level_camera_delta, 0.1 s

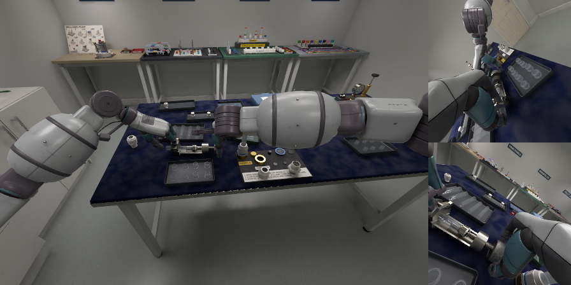R 21 470 534, 1 100 10, 0 -10 100, 38, tips 23 14 154, 22 90 154, 9 55 78. L -196 445 514, 12 95 28, -99 13 -3, 18, tips 21 -32 153, 22 -85 155, 9 -55 93. Base. Head -1 40. Camera 505, 0 64 76, 100 0 0

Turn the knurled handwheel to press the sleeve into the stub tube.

R499504500527500500498t500504500i500503500m500499507 L498521501498500505496t500501500i502506500m500500500 B500500500 E499500
